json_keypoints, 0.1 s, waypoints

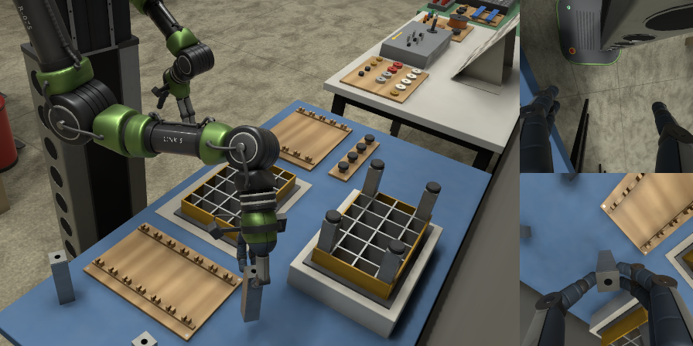R 570 -100 160, 1 0 -100, -86 51 0, 24, tips 0 -19 144, 12 22 146, -12 22 147. L -48 224 78, -10 0 -99, -99 5 10, 126, tips 0 75 145, 12 -74 147, -12 -74 147. Base. Camera 931 -564 822, -50 63 -60, 73 68 9
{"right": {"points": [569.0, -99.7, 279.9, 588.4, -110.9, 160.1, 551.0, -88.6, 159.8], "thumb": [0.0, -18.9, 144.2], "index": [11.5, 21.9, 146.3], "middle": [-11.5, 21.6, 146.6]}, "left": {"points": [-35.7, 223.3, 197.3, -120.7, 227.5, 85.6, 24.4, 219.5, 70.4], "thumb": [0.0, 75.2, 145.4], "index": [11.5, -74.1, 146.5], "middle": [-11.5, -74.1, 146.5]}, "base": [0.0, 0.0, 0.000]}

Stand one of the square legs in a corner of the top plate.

{"right": {"points": [541.1, -58.2, 309.9, 556.2, -62.6, 190.1, 529.9, -50.0, 189.8], "thumb": [0.0, 6.4, 131.5], "index": [11.5, -0.8, 137.6], "middle": [-11.5, -1.2, 137.0]}, "left": {"points": [-36.2, 223.5, 197.3, -121.1, 227.6, 85.4, 24.0, 219.7, 70.4]}, "base": [-0.3, 0.4, 0.000]}
